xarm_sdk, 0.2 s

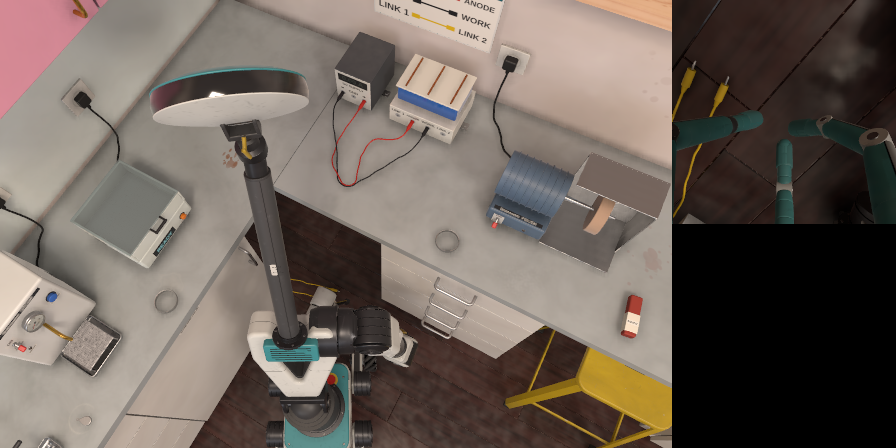R 378 -24 132, 0 1 -100, -95 32 0, 21, tips 0 -29 199, 9 6 200, -10 6 200. Base. Camera -95 -224 2282, 38 7 -92, 0 -100 -8
arm.set_servo_cartesian([378.4, -24.1, 131.9, 179.8, 0.3, -108.6])
arm.set_gripper_position(104)
arm.move_thumb(0.0, -28.8, 199.4)
arm.move_index(9.1, 5.8, 199.7)
arm.move_middle(-10.0, 6.1, 199.8)
base.move(0.0, 0.0, 0.0)

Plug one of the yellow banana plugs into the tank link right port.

arm.set_servo_cartesian([386.6, -23.9, 125.0, 179.9, -0.1, -108.6])
arm.set_gripper_position(105)
arm.move_thumb(0.0, -28.8, 199.3)
arm.move_index(9.0, 5.8, 199.8)
arm.move_middle(-9.9, 6.0, 199.9)
base.move(0.0, 0.2, 0.0)
